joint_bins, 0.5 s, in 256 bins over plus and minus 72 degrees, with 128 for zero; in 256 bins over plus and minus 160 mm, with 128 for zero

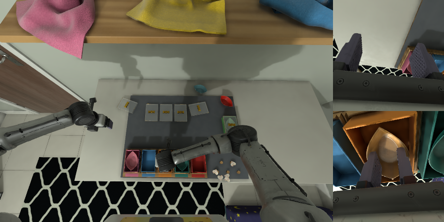R joints 45 16 -108 113 39 -83 108, 217 7 58, -1 1 -100, -1 -100 -1, 29. L joints 63 66 -95 116 65 -69 55, 392 335 167, 0 0 -100, -1 -100 0, 81. Torso joints 498. Base. Head 0 69. Camera 216 0 821, 36 0 -93, 0 -100 0

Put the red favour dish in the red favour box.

128 128 128 128 128 128 128 51 128 128 128 128 128 128 128 219 128 128 128 128 128 128
